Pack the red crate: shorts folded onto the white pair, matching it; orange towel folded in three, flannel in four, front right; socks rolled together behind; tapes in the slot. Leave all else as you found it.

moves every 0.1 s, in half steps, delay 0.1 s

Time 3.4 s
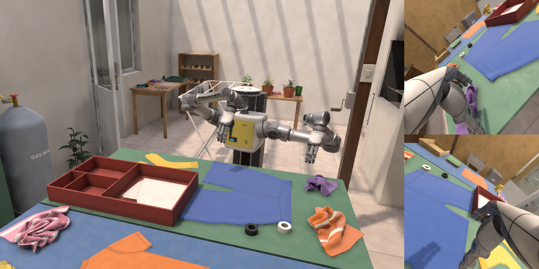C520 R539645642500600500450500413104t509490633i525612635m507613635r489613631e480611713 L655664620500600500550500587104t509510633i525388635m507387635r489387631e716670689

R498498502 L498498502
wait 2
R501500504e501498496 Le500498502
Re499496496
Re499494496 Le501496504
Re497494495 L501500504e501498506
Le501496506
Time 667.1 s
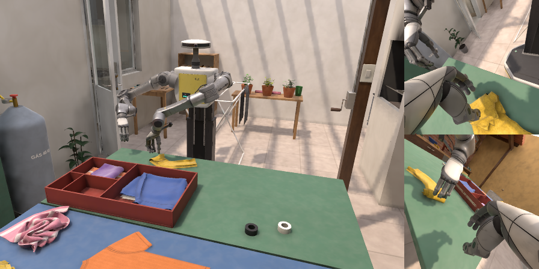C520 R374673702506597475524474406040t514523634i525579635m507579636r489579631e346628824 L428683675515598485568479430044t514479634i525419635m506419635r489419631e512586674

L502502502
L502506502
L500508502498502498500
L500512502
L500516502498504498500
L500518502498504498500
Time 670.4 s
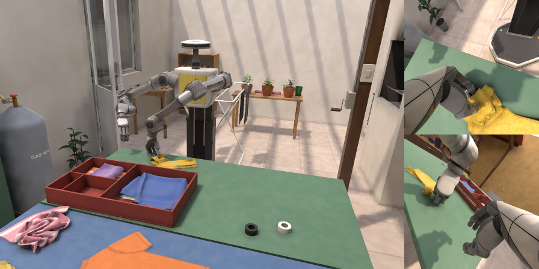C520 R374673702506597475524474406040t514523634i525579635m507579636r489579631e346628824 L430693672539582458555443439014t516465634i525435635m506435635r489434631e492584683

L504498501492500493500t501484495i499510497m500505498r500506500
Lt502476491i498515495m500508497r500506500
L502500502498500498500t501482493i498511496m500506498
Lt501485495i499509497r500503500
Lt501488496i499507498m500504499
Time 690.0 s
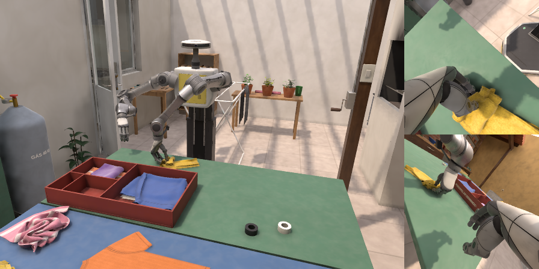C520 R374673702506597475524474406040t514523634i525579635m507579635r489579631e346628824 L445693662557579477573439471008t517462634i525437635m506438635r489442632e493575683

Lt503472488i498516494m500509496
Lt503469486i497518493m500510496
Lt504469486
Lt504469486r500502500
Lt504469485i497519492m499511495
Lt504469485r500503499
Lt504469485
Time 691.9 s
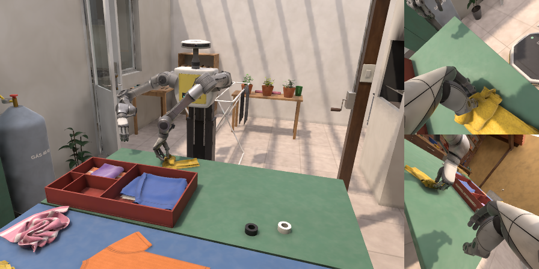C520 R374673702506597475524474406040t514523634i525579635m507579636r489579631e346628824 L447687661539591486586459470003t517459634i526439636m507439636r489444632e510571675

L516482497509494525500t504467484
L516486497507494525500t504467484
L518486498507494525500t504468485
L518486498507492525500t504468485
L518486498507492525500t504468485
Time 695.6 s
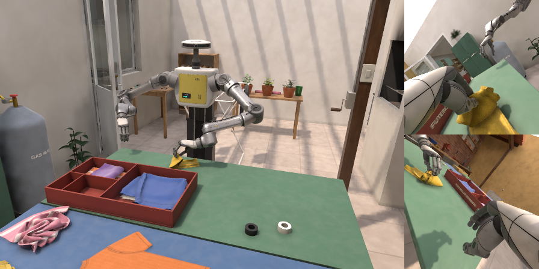C520 R374673702506597475524474406040t514523634i525579635m507579636r489579631e346628824 L465682658445584500584555499002t517457634i518439636m506440636r489447631e587622689

L521502502501494514500t504468484
L527504500499492516500t504468484
L531508500500490518500t504468484
L529510500499490515500t504468484
L523510501499492513500t504468484
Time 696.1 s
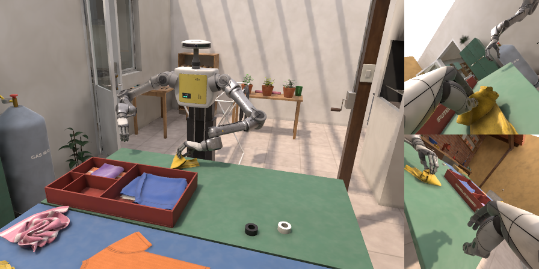C520 R374673702506597475524474406040t514523634i525579635m507579636r489579631e346628824 L471683657435575496575566505002t517457634i518439636m506440636r489447631e594636702

L517508503500494510500t504468484
L513508501499496506500t504468484
L506504501t504468484
L502500502t504468484
Lt504468484
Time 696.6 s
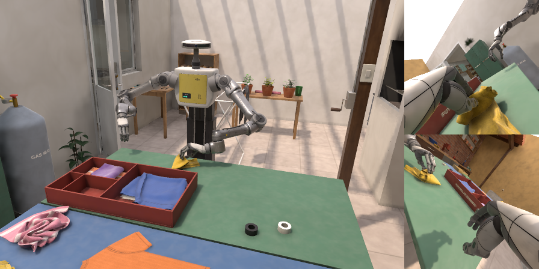C520 R374673702506597475524474406040t514523634i525579635m507579636r489579631e346628824 L473685657431572493572569507002t517457634i518439636m506440636r489447631e595642707

Lt504468484
Lt504468484
L502498502t504468484
L504500501500500502500t504468484e498500498
L507502503t504468484e498504502
L509504502500498502500t504468484
L511506504501498504500t504468484
L513506503499498504500t504468484
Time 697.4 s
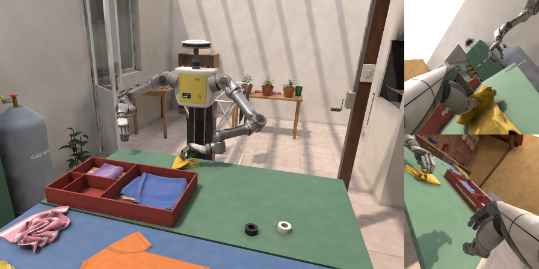C520 R374673702506597475524474406040t514523634i525579635m507579636r489579631e346628824 L474686657430571493571570508002t517457634i518439636m506440636r489447631e595643709

L513506501t504468484
L511506502498500502500t504468484
L507504503501500504500t504468484
L504502501t504468484
Lt504468484
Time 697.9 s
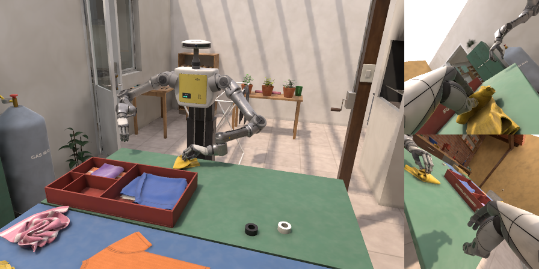C520 R374673702506597475524474406040t514523634i525579635m507579636r489579631e346628824 L477687658428569493569572508002t517457634i518439636m506440636r489447631e595647713

Lt504468484
Lt504468484
Lt504468484
L502498502500500498500t504468484
L502498502499500494500t504468484
L502498502500500490500t503475489i504519492m500509495r500499500
L502500502501498487500t501489496i505511496m500504498r500496500
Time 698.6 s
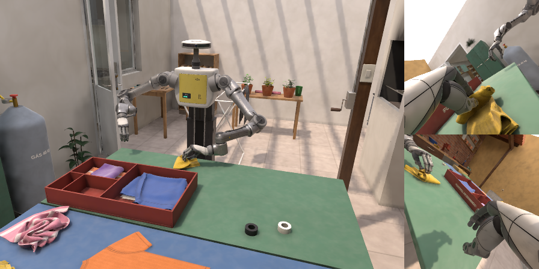C520 R374673702506597475524474406040t514523634i525579635m507579635r489579631e346628824 L477688658431572493572569508002t517457634i520438636m506440636r489446632e596643710

L503498503501500485500t499502500i504500499m501498499r500492500
L503498503501500484500i502501499m501501499r500494500
L502498502501500484500t499504500i501498499m501498499r500493500
L504498501503500483500t500502500m500499499r500497500
L503498503502500481500t499505500i500495500m500495499r500495500
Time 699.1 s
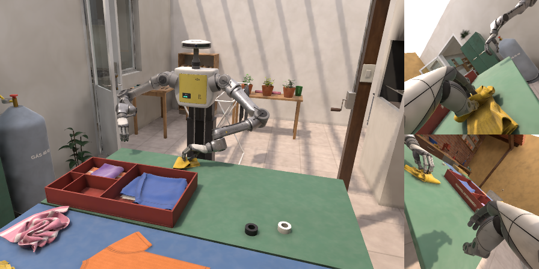C520 R374673702506597475524474406040t514523634i525579635m507579636r489579631e346628824 L478689658442582494581558509010t516463634i525437635m507437635r489436631e598628700

L505498503500500482500t500502500i500497500m500498500r500498500
L505498503500500482500t499504500i500496500m500496500r500496500
L505496503502500481500t500501500i500499500m500499500r500498500
L504496501502500481500t499504500i500496500m500495500r500495500
L507498503502500481500t500501500i500499500m500498500r500498500
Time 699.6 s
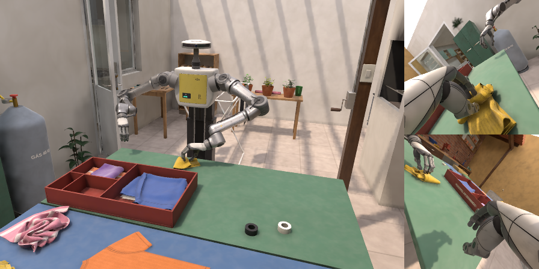C520 R374673702506597475524474406040t514523634i525579635m507579636r489579631e346628824 L479689658456590495589544510019t516467634i525432635m507432635r489432631e590602684

L507498503502500481500t499504500i500496500m500496500r500496500
L508498500502500481500t500501500i500499500m500499500r500499500
L509498502502502479500t499504500i500496500m500496500r500496500
L509496502502502479500t500501500i500499500m500499500r500499500
L506496501503500483500t499504500i500496500m500496500r500496500
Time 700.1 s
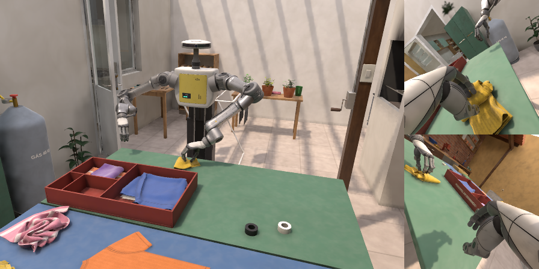C520 R374673702506597475524474406040t514523634i525579635m507579636r489579631e346628824 L482689658472596496595528510028t515471634i525427635m507427635r489427631e575581675

L507496503503500485500t500501500i500499500m500499500r500499500
L507496503501500487500t499504500i500496500m500496500r500496500
L504498501500500492500t499506499i500494500m500494500r500494500
L504498501t499509499i500491500m500491500r500490500
L502498502t499508500i500492500m500492500
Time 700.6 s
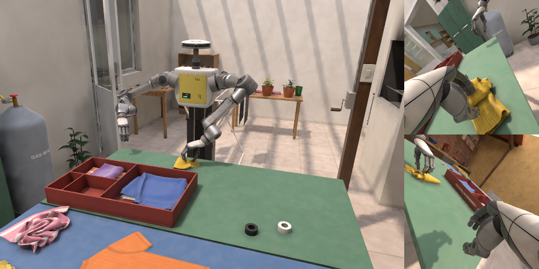C520 R374673702506597475524474406040t514523634i525579635m507579636r489579631e346628824 L483688658481598497597520511042t514478634i525420635m507420635r489419632e567573673

L502500502500500498500
hold
L500498502
hold
hold
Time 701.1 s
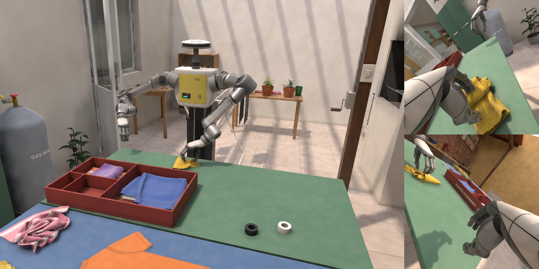C520 R374673702506597475524474406040t514523634i525579635m507579636r489579631e346628824 L483689658482598497598519511052t513483634i525415635m507415635r489415632e565572673

L500492502502502498500
L498486502503502493500r500499500
L494480501502502489500
L492478500503502483500t500501500i500499500m500499500
L487476499502504479500r500499500
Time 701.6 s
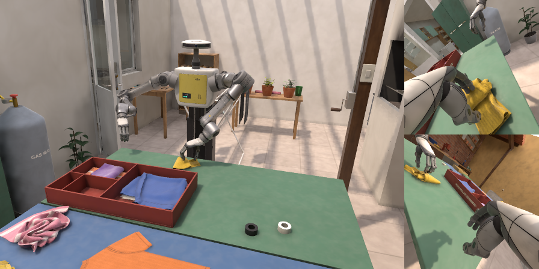C520 R374673702506597475524474406040t514523634i525579635m507579636r489579631e346628824 L482685658489599499599511510053t513484634i525415635m507415635r489414631e557564672

L482478500501504477500i500499500r500499500
L473484500502504473500t500501500i500498500m500499500r500498500
L467490499502504471500t500501500
L461492498500504473500t500502500m500498500
L457494499501504477500
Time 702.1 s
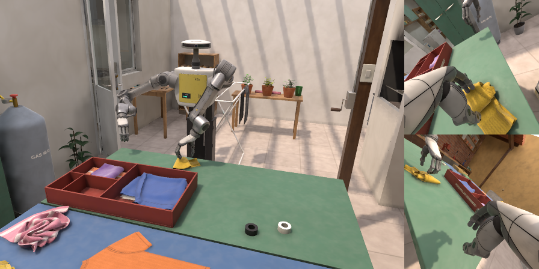C520 R373673702506597475524474406040t514523634i525579635m507579636r489579631e346628824 L475682658512599501599488506056t513485634i525413635m507413635r489412631e528551675

L454498497500504480500
L456502493500502482500e424504518
L456506493501502485500e443516512
L458510495499502488500e459524507
L473516498498502492500e470526502
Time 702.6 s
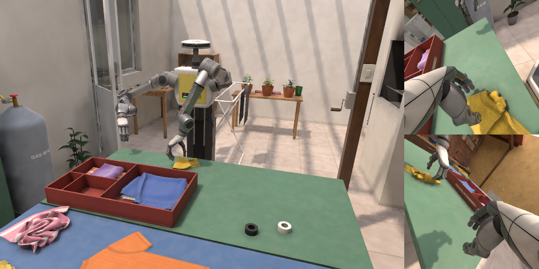C520 R374673702506597475524474406040t514523634i525579635m507579636r489579631e346628824 L464683656528596502596472504057t513486634i525413635m507412635r489412631e510552679

L490520500499502496500e478526501
L500524500500500498500e483528497
L502528502e489530496
L504526501e491528496
L507520503e497520497
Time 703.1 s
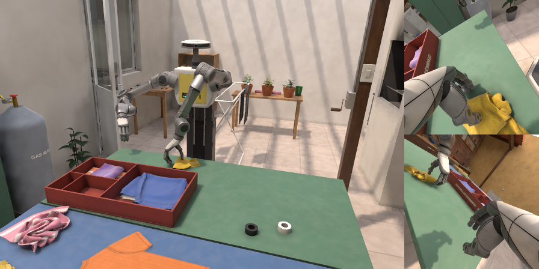C520 R374673702506597475524474406040t514523634i525579635m507579636r489579631e346628824 L462690656531595502595469503057t513486634i525413635m507412635r489412631e506558679

L504510501e498512498
Le498510498
hold
hold
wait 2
L502498502500500498500
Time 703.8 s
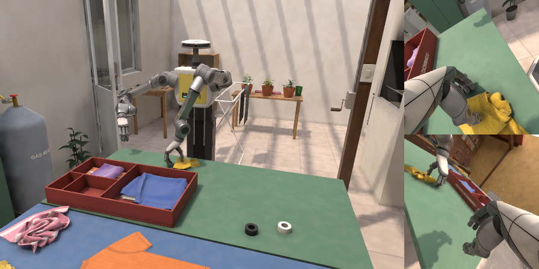C520 R374673702506597475524474406040t514523634i525579635m507579636r489579631e346628824 L463691655531595502595469503057t513486634i525413635m507412635r489412631e505559679

L504498501
hold
hold
hold
L502498502499500504500t500499500i500501500r500502500
L504500501499500506500t500493499i500504500m500501500r500505500
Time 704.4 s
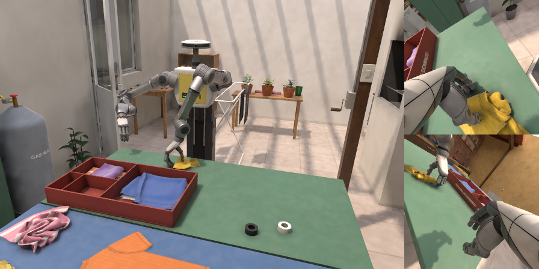C520 R374673702506597475524474406040t514523634i525579635m507579636r489579631e346628824 L463691655531595502595469503057t513486634i525413635m507412635r489412631e505559679

L508502500499500506500t500498500i500501500r500501500
L508504500500500508500t501497500i500504500m500504500r500503500
L509502502t501496500i500505500m500505500r500504500
L509500502t501496500m500506500r500505500
L506498501499500494500t501496500i500505500m500505500r500505500
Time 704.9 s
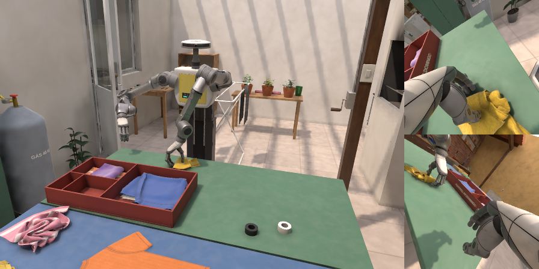C520 R374673702506597475524474406040t514523634i525579635m507579636r489579631e346628824 L464692655526597501596474503046t514480634i525419635m507417635r489418632e509560678

L506500501500500490500t501497500i500505500m500505500r500505500
L507500503499500488500t500497500i500505500m500504500r500505500
L507498503499500488500t500497500i500505500m500504500r500505500
L507498503499500488500t500497500m500504500e487504505
L507498503501500487500t501496500i500504500m500504500r500504500
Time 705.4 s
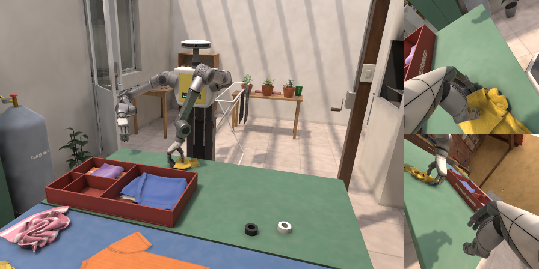C520 R373673702506597475524474406040t514523634i525579635m507579636r489579631e346628824 L465692655535594501594465504035t514476634i525426635m507424635r489426632e503559680

L505500503501500487500m500504500
L504500501500500490500t501496500i500503500m500504500r500503500
L504498501500500490500t501496500e492508502
L504498501500500490500t501496500i500502500m500503500r500502500
L504500501500500490500t501496500e498512498
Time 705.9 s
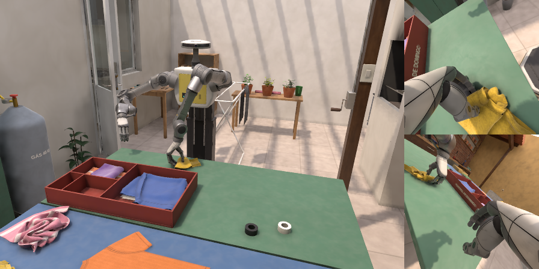C520 R373673702506597475524474406040t514523634i525579635m507579635r489579631e346628824 L467692655545589502589455503025t515471634i525430635m507429635r489430632e500560681

L504500501500500490500t501491498i499505499m500502499r500504500
L504500501500500490500t502480494i498512496m500506498r500506500e499516496
L503498503500500490500t503472490i498516494m499508497
L505498503500500490500t502478492i499513496e497516497
L505500503500500490500t501481492r500502500
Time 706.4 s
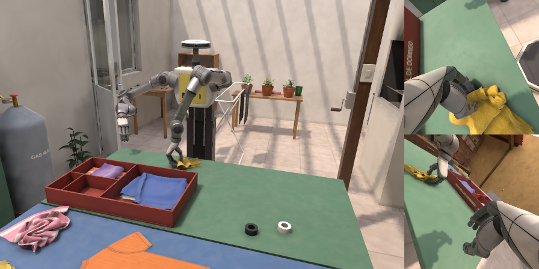C520 R374673702506597475524474406040t514523634i525579635m507579636r489579631e346628824 L467692655554584502584446503010t517461632i524436634m506434634r489436632e499562681

L506500501500500490500t501482493m500505499r500502500e503520493
L504500501500500490500t501483494i498511497r500503500
L504500501500500490500t501485495i498510497e505522493
L504500501500500492500t501486496i499509497r500503499
L504500501501500494500t501489497i500507498m500504500e507516494
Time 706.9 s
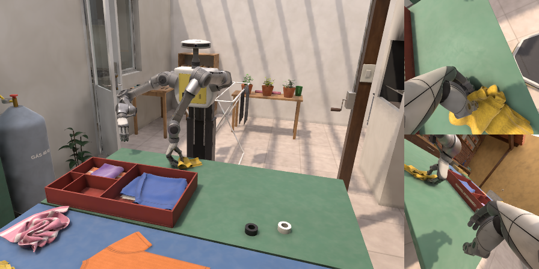C520 R374673702506597475524474406040t514523634i525579635m507579636r489579631e346628824 L469692655562579502579438503010t517462633i524437635m506436634r489438632e500565680

Lt500491498i500506499m500503500r500502500e507514494
L502498502500500498500t500493498i499505499m500502500r500502500
Lt500495499i499504499r500503500
Lt500496499i500503499
Lt500497499
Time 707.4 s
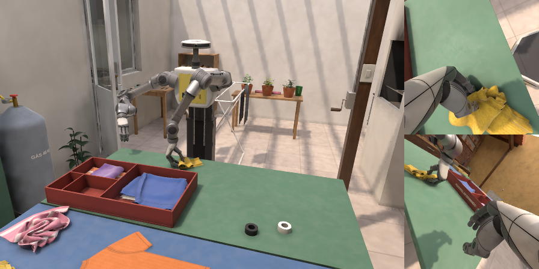C520 R374673702506597475524474406040t514523634i525579635m507579636r489579631e346628824 L469692655564577502577436503011t516464634i525437635m506436635r489441632e501566680

Li500502500m500501500
Lt500497499
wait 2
Lt501488497i499507498m500503499
Lt502476492i498513495m500507497
Lt504466486i497518492m500510496
Lt504466485i497518492r500502499
Lt504467485i497518492m499509496
Lt504467485i497519492m499510496r500503499
Lt504466485
Lt504466485r500503500
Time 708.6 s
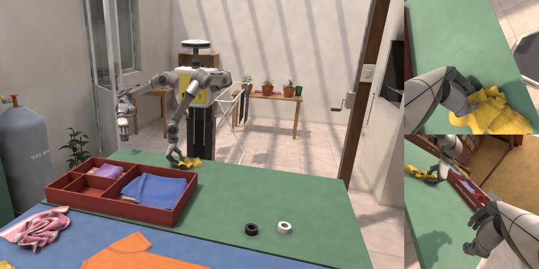C520 R374673702506597475524474406040t514523634i525579635m507579636r489579631e346628824 L469692655564577502577436503007t516463634i526440635m506439635r488442632e501566680

Lt504466485i495519492r500504500
Lt504465484m500511495
Lt504465484
Lt504466484i498521491
L504496501500500502500t504465485e511506494
L507494503499498506500t504465485e520502490
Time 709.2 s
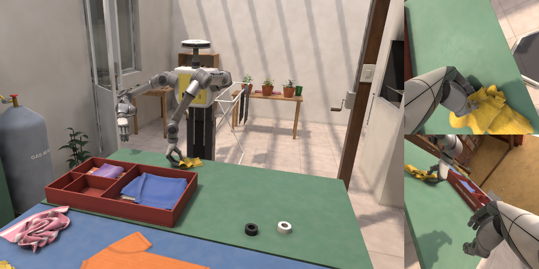C520 R374673702506597475524474406040t514523634i525579635m507579636r489579631e346628824 L469692655564577502577436503007t516462634i519439635m506440635r488444632e501566679

L509490502499498513500t504465484e530492487
L510486500499498516500t504465484r500502499e538488486
L510482500498498521500t504465484e552484483
L513480501499498523500t504465484e560482483
L515478501499498525500t504465484e564482484
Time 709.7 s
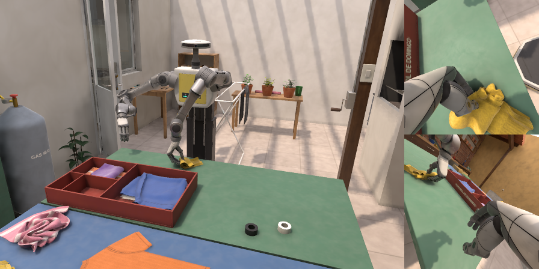C520 R374673702506597475524474406040t514523634i525579635m507579636r489579631e346628824 L470689655552585502585448505006t516462634i518439636m506440635r488445632e513560676

L516482501500496527500t504465484e565486486
L516484501498496527500t504466484i503522491e561488489
L515484503498496527500t504466484e571496487
L515484505500496527500t504466484e602518480
L518488506500496527500t504466484m500510495e628544479
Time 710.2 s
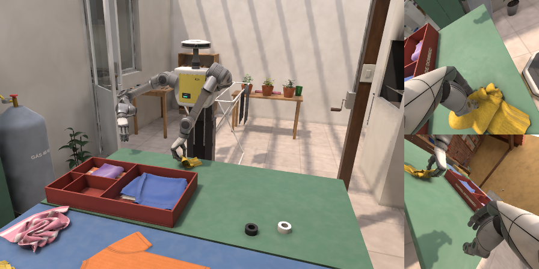C520 R373673702507597475524474406040t514523634i525579635m507579636r489579631e346628824 L472685655531595502595469507006t517461634i518438636m506440635r488444632e532558672

L519490504500496527500t504466484e632560486
L519488502498496529500t504466484e624564496
L518488500498496527500t504466484e611566505
L519490502498496527500t504466484m499511495e603568513
L519490502498496527500t504466484e594568519
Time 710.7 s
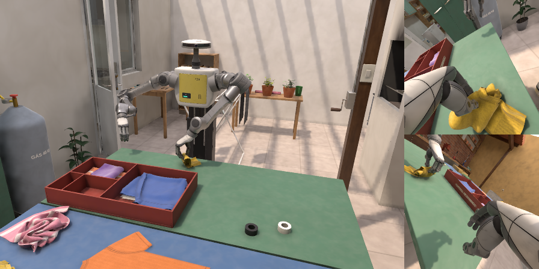C520 R374673702506597475524474406040t514523634i525579635m507579636r489579631e346628824 L475682656508600501599492511006t517461634i518438636m506440635r488444632e565574672

L519492502498496527500t504466484
L518494500498496527500t504466484
L519496502496496528500t504466484
L519498502496496528500t504466484
L519500502496496528500t504466484
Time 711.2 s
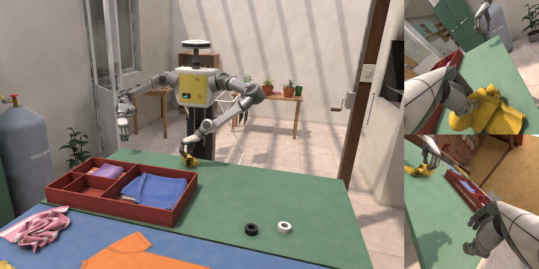C520 R374673702506597475524474406040t514523634i525579635m507579636r489579631e346628824 L478680656484599497598516514006t517460634i518437636m506440635r488444632e586592680

L519502502496496528500t504467484
L519502502496496528500t504467484r500502499
L521502502496496528500t504467484
L519502504496496528500t504467485i503524490
L519504504496496528500t504467485
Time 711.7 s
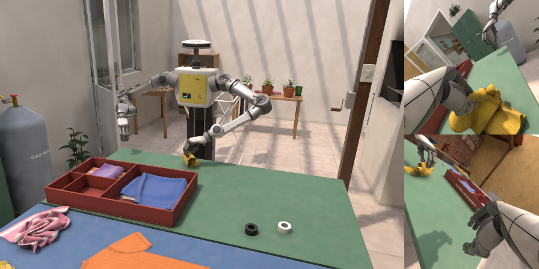C520 R374673702506597475524474406040t514523634i525579635m507579636r489579631e346628824 L482679656461592493591540515005t517460634i518437636m506440636r488445632e600611693

L519504504496496528500t504467485
L519504504495496526500t504467484r501503499
L517504504495496526500t504466484m500512494
L517504503495496526500t504466484
L515504503494496522500t504467484
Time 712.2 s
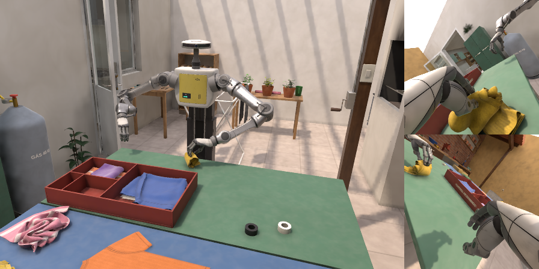C520 R374673702506597475524474406040t514523634i525579635m507579636r489579631e346628824 L486679657441580488578560516005t517460634i523437637m506439636r489444632e607626706

L511502504496498517500t504467484
L511502502497498513500t504467484
Lt504467484
Lt504467484
Lt504467484
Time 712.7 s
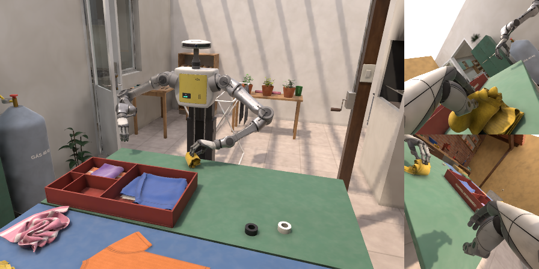C520 R374673702506597475524474406040t514523634i525579635m507579636r489579631e346628824 L488680657433572485571569515005t517460634i523437637m506439636r489444632e608631711

Lt504467485
Lt504467485
L501498504500500502500t504467484
L503498503t504467484
L505500503498498502500t504467484
L507502505498496502500t504467484
L512504508499496504500t504467484
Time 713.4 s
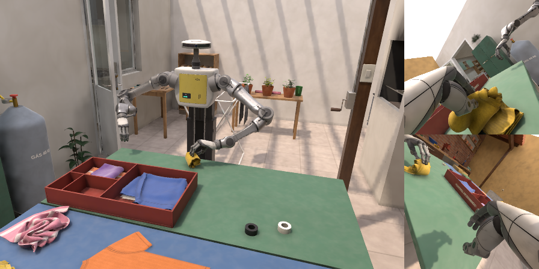C520 R374673702506597475524474406040t514523634i525579635m507579636r489579631e346628824 L489680657432572484570570516005t517460634i523437637m506439636r489444632e609632713

L514508509499496504500t504467484
L516510509499494504500t504467484
L519512510499492504500t504467485
L519512510499492504500t504467485
L519514510499492504500t504467484
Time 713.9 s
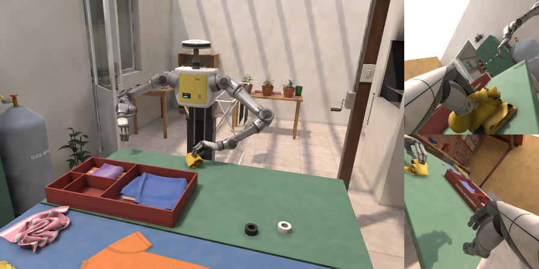C520 R374673702506597475524474406040t514523634i525579635m507579636r489579631e346628824 L493683659430569480566572519005t517460634i523437637m506439636r489444632e611637721

L519514510498494502500t504467484
L517514511498494502500t504467484
L514512509500494500500t504467484
L511510506500494500500t504467484
L507508505t504467485
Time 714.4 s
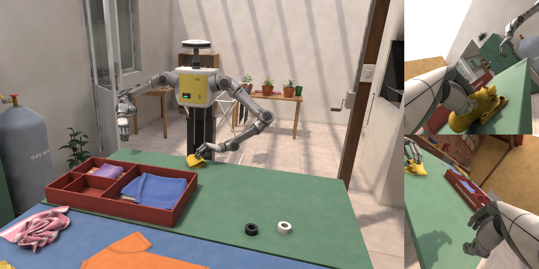C520 R374673702506597475524474406040t514523634i525579635m507579636r489579631e346628824 L497686661431568476564573522005t517460634i523437637m506439636r489444632e612642728

L505504505500496500500t504467485
L503502503t504467484
Lt504467484
Lt504467484
Lt504467484
Lt504467484
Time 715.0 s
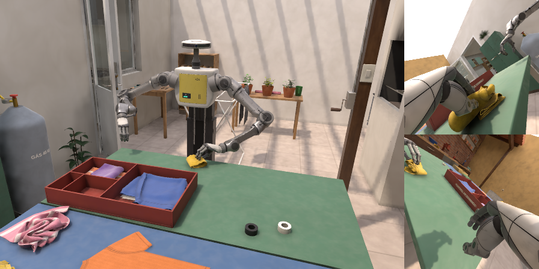C520 R374673702506597475524474406040t514523634i525579635m507579636r489579631e346628824 L498687662431568475564573524006t517460634i523437637m506439636r489444632e612643730

Lt504467484
L500498502t504467484
Lt504467484
Lt504467484
Lt504467484
Lt504467484
Lt504467484
Lt504467484
L500498502502500498500t504467485
L500498502503498493500t503471488i498521492m500511495r500502499
L500498502502498489500t502484495i500513495m500506497r500499499
L500498502503498487500t500498499i502503498m500500498r500495499
L500498502505496487500t500498500m500502499r500497499
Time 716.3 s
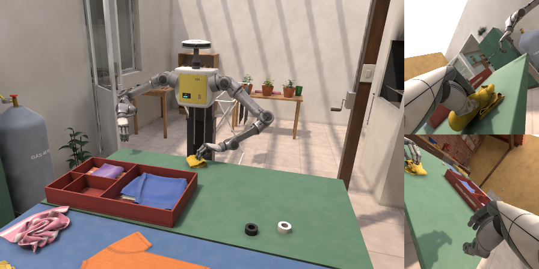C520 R374673702506597475524474406040t514523634i525579635m507579635r489579631e346628824 L498688662437574476569568526008t516462635i525438636m507438636r489441632e613642729

L500498502507496486500t500500499i500499499m500499499r500494499
L501498504507498484500t500498499m500501499r500497499
L501496504505500485500t500500499i499497499m499497499r500495500
L502496502505500485500t500498499i500499499m499499499r500499500
L500496502507500484500t500502499i500496499m499496499r500497500
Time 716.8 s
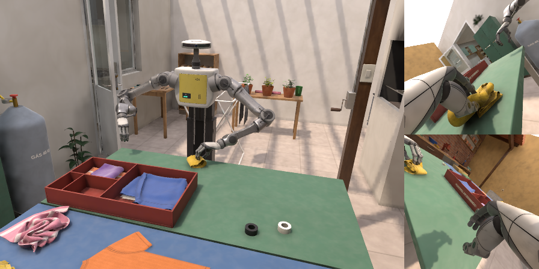C520 R374673702506597475524474406040t514523634i525579635m507579636r489579631e346628824 L498688662448583479577556531014t516464634i525435635m506435635r489435631e614638726

L502498502507500484500t500501499i500497500m500497499
L502496502507500484500t499505499i500494500m500494499r500495500
L503496503506500482500t499504500i500497501m501497501
L505496503506500482500t499506501i500496501m501496501r500494500
L505496503505500485500t499503501m500498501r500496500
